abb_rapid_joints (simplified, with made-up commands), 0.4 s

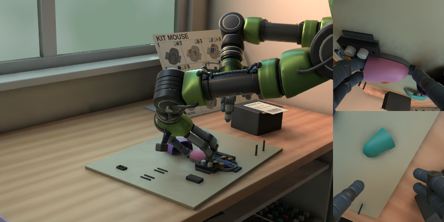R joints -17 10 80 39 -99 79, 471 -29 91, 0 0 -100, 52 -86 0, 71, tips 0 -44 146, 12 43 146, -12 43 147. L joints 15 -2 78 46 -63 159, 439 171 37, -22 -60 -77, 97 -11 -20, 69, tips 0 43 145, 12 -42 147, -12 -44 147. Torso joints 734. Base. Camera -137 1069 457, 58 -77 -29, -79 -61 3
T_ROB_R: MoveAbsJ [-17.1,10.0,80.1,39.0,-98.7,79.0], v10, fine, tool0;
T_ROB_R: g_MoveTo 70.7;
T_ROB_R: Set_thumb [0.0,-44.3,145.6];
T_ROB_R: Set_index [11.5,43.4,146.4];
T_ROB_R: Set_middle [-11.5,43.5,146.6];
T_ROB_L: MoveAbsJ [15.4,-1.8,78.1,45.6,-62.5,159.3], v10, fine, tool0;
T_ROB_L: g_MoveTo 69.3;
T_ROB_L: Set_thumb [0.0,43.3,145.3];
T_ROB_L: Set_index [11.5,-42.3,146.8];
T_ROB_L: Set_middle [-11.5,-43.9,146.9];
Set_torso [734.1];
Set_base [0.0,0.0,0.0];

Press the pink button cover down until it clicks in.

T_ROB_R: g_MoveTo 71.1;
T_ROB_R: Set_thumb [0.0,-44.4,145.3];
T_ROB_R: Set_index [11.5,43.8,146.4];
T_ROB_R: Set_middle [-11.5,43.8,146.6];
T_ROB_L: MoveAbsJ [15.4,-2.0,78.9,45.4,-62.9,159.8], v10, fine, tool0;
T_ROB_L: g_MoveTo 70.3;
T_ROB_L: Set_thumb [0.0,44.4,145.3];
T_ROB_L: Set_index [11.5,-42.5,146.8];
T_ROB_L: Set_middle [-11.5,-44.0,147.0];
